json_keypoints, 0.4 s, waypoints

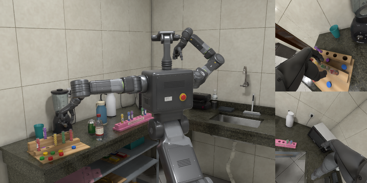R 390 -328 540, 0 0 -100, 100 0 0, 96, tips 15 -12 123, 21 106 124, 4 106 125, -13 107 122, -28 104 102. L 286 582 164, 0 -1 -100, -33 -94 1, 34, tips 15 -22 124, 24 -71 125, 6 -71 126, -10 -40 66, -21 -39 59. Base. Camera -1372 790 681, 90 -39 -19, -40 -92 -1
{"right": {"points": [390.2, -328.4, 659.8, 331.9, -328.6, 539.9, 447.9, -328.4, 539.7], "thumb": [14.9, -12.0, 123.1], "index": [21.1, 105.6, 124.2], "middle": [3.9, 106.3, 125.3], "ring": [-12.5, 106.7, 121.6], "little": [-28.1, 104.4, 102.2]}, "left": {"points": [286.3, 583.3, 284.0, 277.4, 556.6, 164.2, 295.2, 607.9, 163.7], "thumb": [15.1, -21.9, 124.1], "index": [24.2, -71.2, 125.2], "middle": [5.9, -71.4, 125.7], "ring": [-9.6, -40.0, 65.8], "little": [-21.1, -38.9, 59.4]}, "base": [0.0, 0.0, 0.000]}

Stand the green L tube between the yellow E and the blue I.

{"right": {"points": [390.5, -328.1, 659.7, 332.1, -328.2, 539.9, 448.1, -328.1, 539.5]}, "left": {"points": [266.5, 616.8, 258.8, 259.7, 590.4, 138.8, 273.6, 643.0, 138.8], "thumb": [15.2, -21.7, 124.1], "index": [24.1, -71.2, 125.1], "middle": [5.9, -71.5, 125.6], "ring": [-9.6, -40.2, 65.2], "little": [-20.9, -38.9, 59.5]}, "base": [0.1, 0.0, -0.001]}
